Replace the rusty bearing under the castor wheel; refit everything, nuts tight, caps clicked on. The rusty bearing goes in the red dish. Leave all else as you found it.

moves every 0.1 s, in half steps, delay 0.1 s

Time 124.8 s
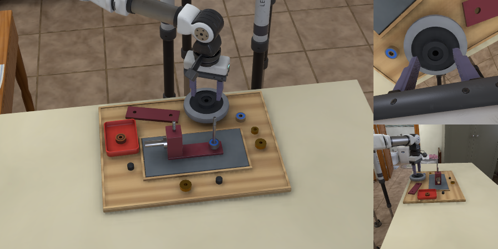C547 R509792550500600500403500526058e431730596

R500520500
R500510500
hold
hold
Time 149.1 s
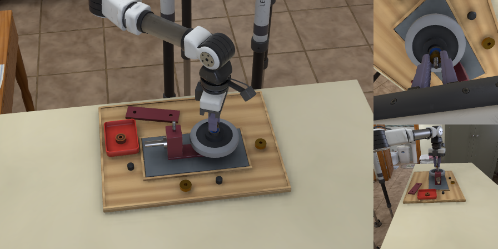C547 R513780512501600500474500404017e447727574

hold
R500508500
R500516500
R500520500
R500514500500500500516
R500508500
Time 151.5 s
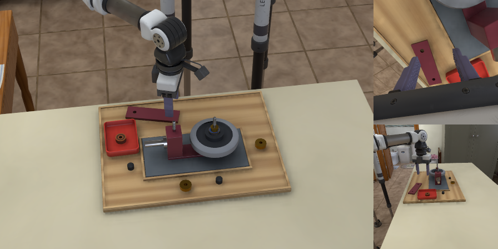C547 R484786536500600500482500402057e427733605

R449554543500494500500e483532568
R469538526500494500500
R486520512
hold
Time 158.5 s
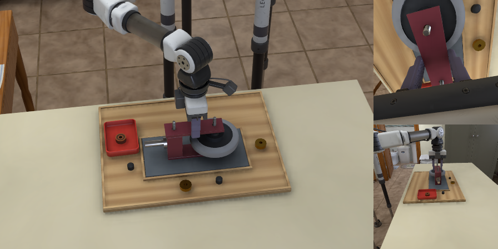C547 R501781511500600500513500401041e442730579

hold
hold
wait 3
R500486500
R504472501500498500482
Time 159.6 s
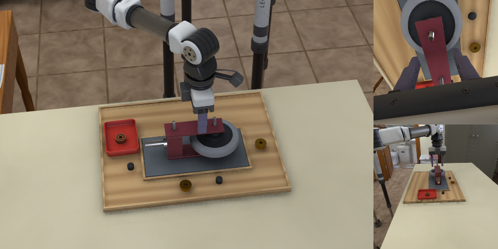C547 R507774511500600500517500401058e445726577

R640536520502474500500e565518435
R632560518500474500500e565534437
R607586516500474498500
R579598512500476498500
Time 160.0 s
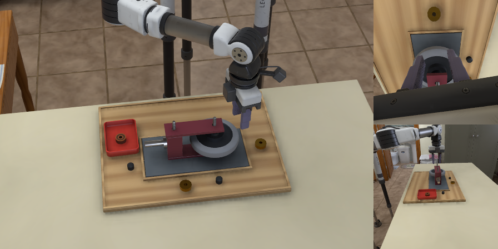C547 R533780515500600500533500406040e457728565

R545586508500480500500
R519560504500484500500
R504528499500490500500
R500510500
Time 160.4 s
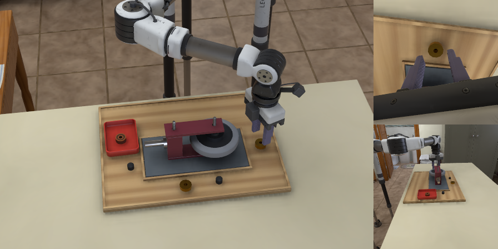C547 R544796517500600500546500411040e464736559

hold
hold
hold
R500516500
R500532500
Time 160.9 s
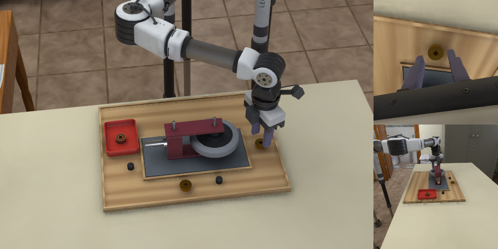C547 R544797517500600500548500412040e464737559

R500536500
R500526500
hold
R500504500
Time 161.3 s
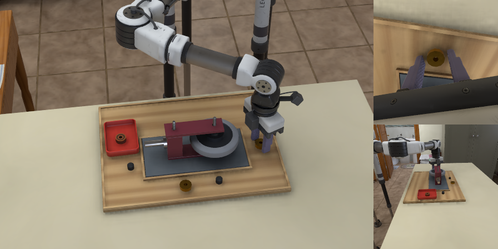C547 R544803517500600501548500412040e464740559

R500500500
R500500500500500500460
hold
hold
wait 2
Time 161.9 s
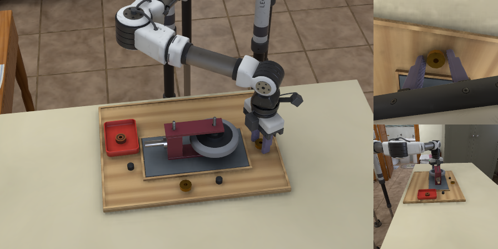C547 R544804517500600500548500412030e464740559

hold
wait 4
R500484500
R498466499500496500500
R487434497500474500500
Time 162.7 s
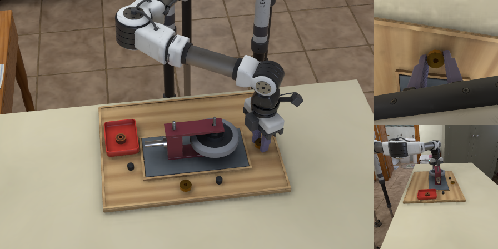C547 R544803517500600501548500412027e464740559

R470410497500448500500
R451392493500422500500
R434392489500404500500
R421396486500396502500
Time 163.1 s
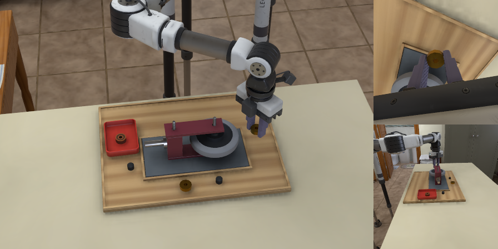C547 R539787516500600500573500432027e460732562

R415404488500394502500
R415414488500392502500e466458539
R423430488500394502500e472464536
R440454490500408502500
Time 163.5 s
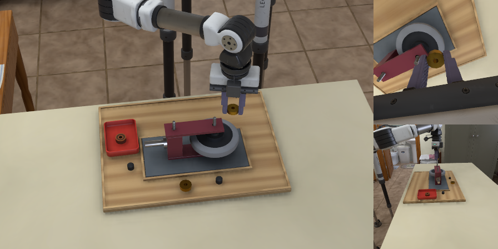C547 R522767514501600500600499498027e453725569

R462478495500426500500
R481492496500456500500
hold
hold
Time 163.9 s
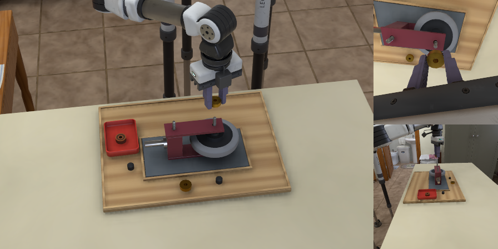C547 R513761512501600500588499547027e449724573

hold
hold
hold
R500518500
R502536501
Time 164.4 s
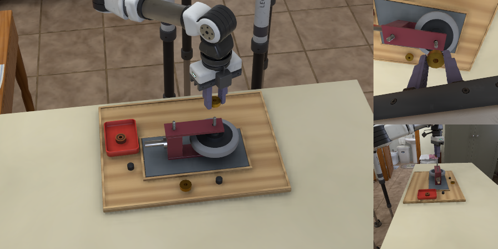C547 R513761512501600500588499548027e449724573

R502548501
R500548500
R500542500
R500534500
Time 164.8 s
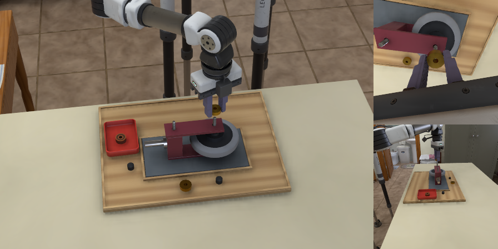C547 R513769512501600500588499548027e448728573

R500528500
R498528500
R500524500
R500516500
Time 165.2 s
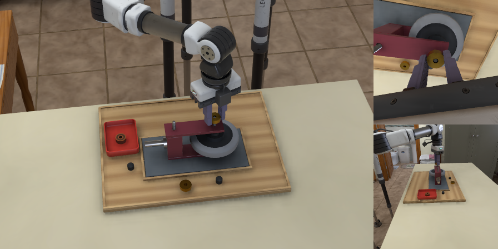C547 R513775512501600500588499548027e448731573

hold
hold
R498502500500548500500
R498502500500596500500
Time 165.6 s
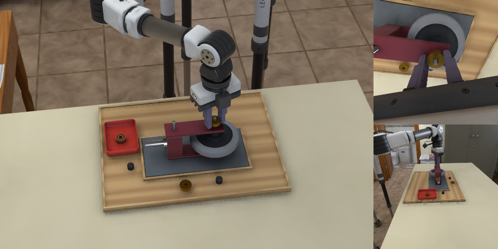C547 R513777512501600500588499548027e447732573

R498502500500624500500
R498502500500626500500
R500502500500628500500
R500502502500628500500
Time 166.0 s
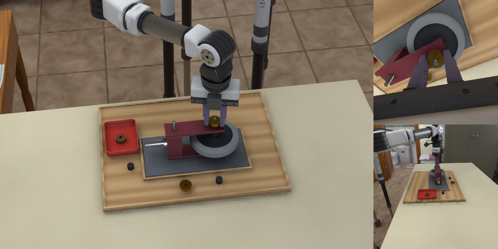C547 R513777512500600500597500477027e447729573

R500502500500626498500
R500502500500626498500
R500502500500626498500
R500502500500626498500
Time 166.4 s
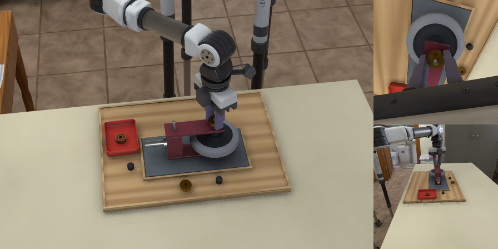C547 R513777512500600500545500411027e448725574

R500502500500626498500
R500502500500628500500
R500502500500628500500
R500502500500626500500
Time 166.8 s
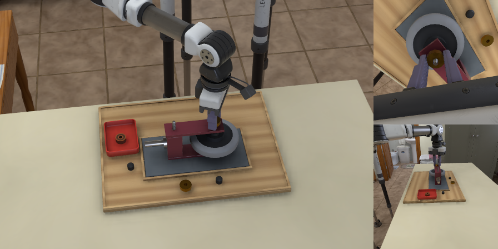C547 R513777512500600501460501408027e448720575

R500502498500626500500
R498502499498626500500
R498502499498626500500e501488504
R498502499500626500500e498504500
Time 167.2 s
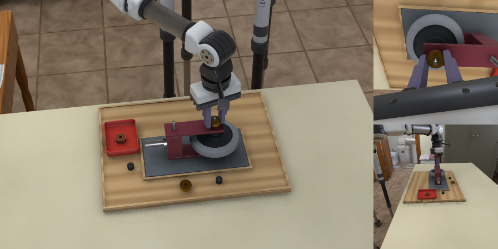C547 R514777512500600501404500471027e450714576

R498502499500628500500
R498502499498628500500e498504500
R498502499498626500500e496506501
R498502499500626500500
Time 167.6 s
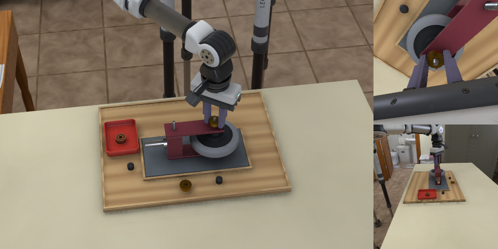C547 R514777512500600501416500555027e450713576

R498502499500628500500e498502500
R498502499498628500500
R496502499500626500500e501490504
R496502499500618500510
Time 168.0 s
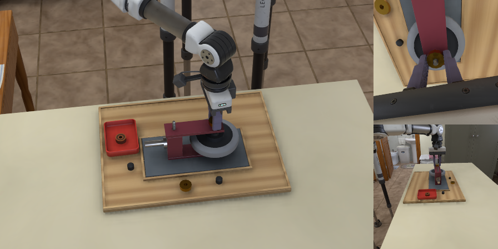C547 R514778512500600501488499599027e450714576

R496502499498578500500
R496502501498534500500
hold
hold
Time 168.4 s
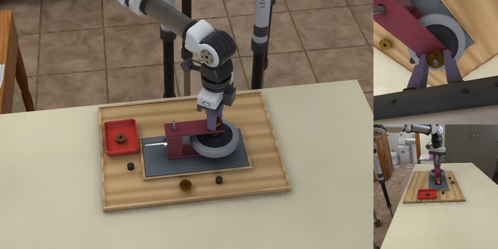C547 R514778512500600500543499590032e451710577

hold
R502500500500492500500
R502500500500452500500
R500500500500408500500
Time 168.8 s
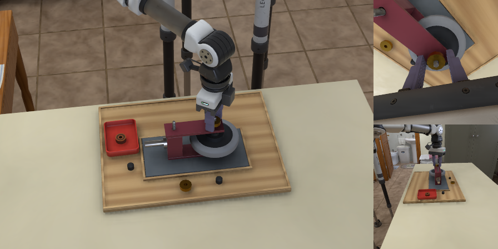C547 R513778512500600500542500591037e451710577

R500500500500382500500
R500500498500376500500e490538492
R500500500500376502500
R500502500500376502500
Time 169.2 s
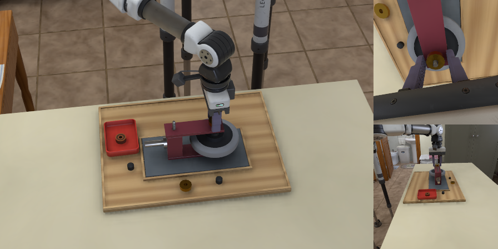C547 R513778512501600500472500596037e449716576

R502500500500376500500
R500500500500376500500
R500500500500376500500
R500500500500374500500
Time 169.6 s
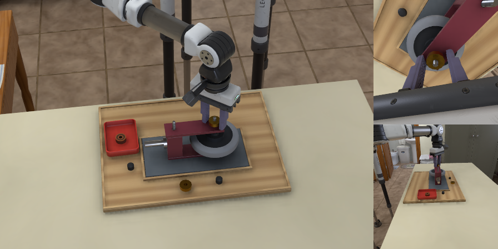C547 R513778512501600500409500542037e448721575

R502500500500374500500
R502500500500376500500
R500500500498376500500e499528494
R500502500498376500500
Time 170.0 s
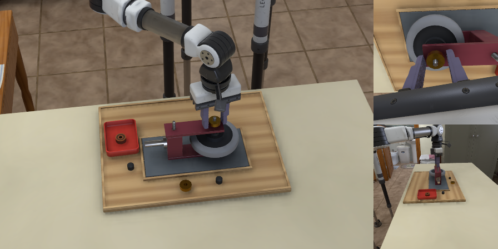C547 R513778512501600501409501459037e448725574

R500500500500376500500
R500500500500376502500
R500500500500376502500
R500500502500376500500
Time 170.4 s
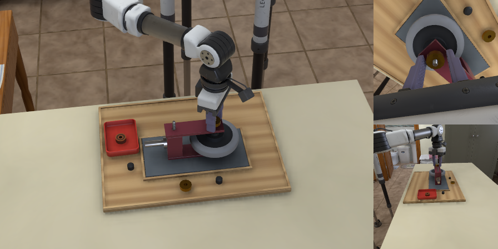C547 R513778512501600500471500404037e447730573

R500500500500376500500
R500500500500376500500
R500500500500376502500
R500500500500384500463
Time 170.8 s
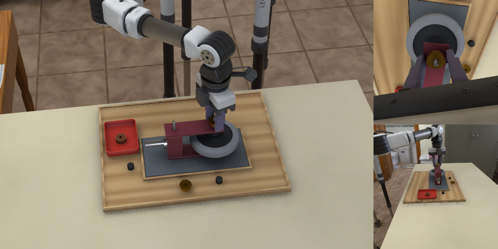C547 R513778512501600500554500416037e447733573

R500500500500422500500
hold
hold
hold
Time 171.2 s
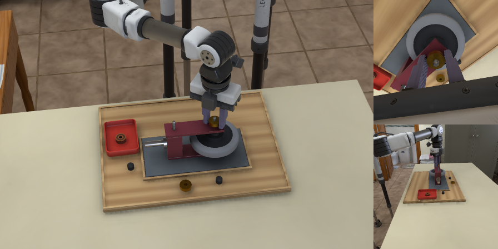C547 R513778512501600500590500457027e447734573

R500500500500500500500
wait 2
R500500500500548500500e500500500
R500500500500596500500
R500500500500622500500
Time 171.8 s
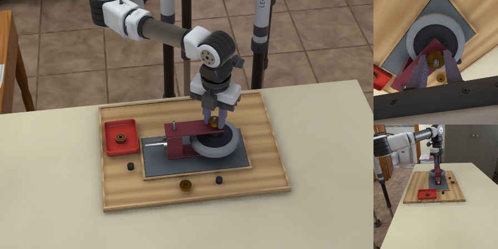C547 R513778512501600500586500448027e447734573

R500500500500624500500
R500500500500624500500
R498500500500624500500
R498500500500624498500e500488502
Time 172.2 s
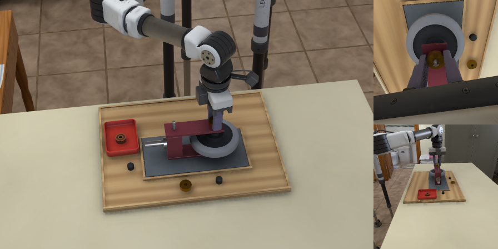C547 R513778512500600500518500402027e447731573

R498500500500624498500
R500500500500624500500
R500500500500624500500
R498500500500626500500
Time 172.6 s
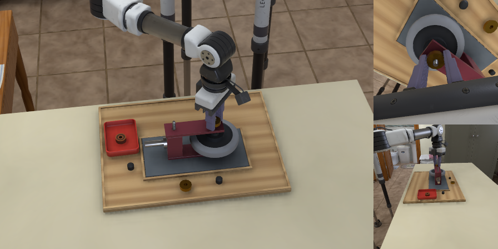C547 R513778512500600500438501422027e448728574

R498500500500626500500
R498500500500624500500e501484504
R498500500500624500500
R498500500500624498500
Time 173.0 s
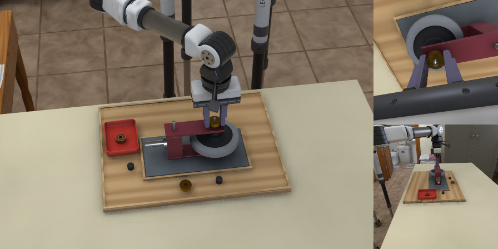C547 R514778512500600500400500496027e448724574

R498500500500624498500
R498500500500624500500
R498500500500626500500
R498500500500626500500
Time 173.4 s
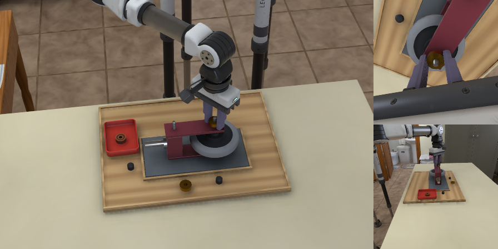C547 R514778512500600501431500573027e449719575

R498500500500624500500e504474507
R498500500500624500500
R498500500500616500510
R498500500500578500500
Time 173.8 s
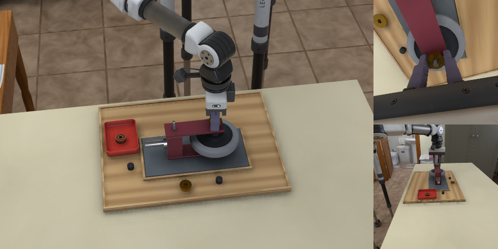C547 R514778512501600501510499599027e450714576

hold
hold
hold
hold
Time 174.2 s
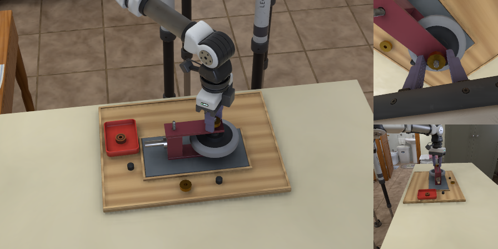C547 R513778512500600501543499590037e451711577

R500500500500492500500
R500500500500452500500
R500500500500408500500
R502500500500382500500
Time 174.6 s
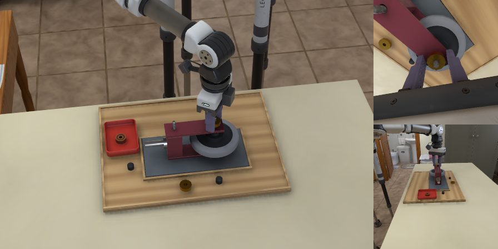C547 R513778512500600501533499595037e450712577

R500502500498376500500e490536494
R500500500498376500500
R500502500500376500500
R502500500500376502500
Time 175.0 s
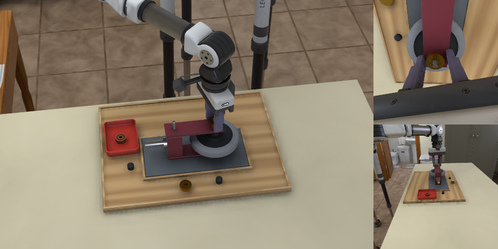C547 R513778512501600500452500588037e448718576

R500500500500376502500
R500500500500376500500
R500500500500376500500
R500500500500376500500
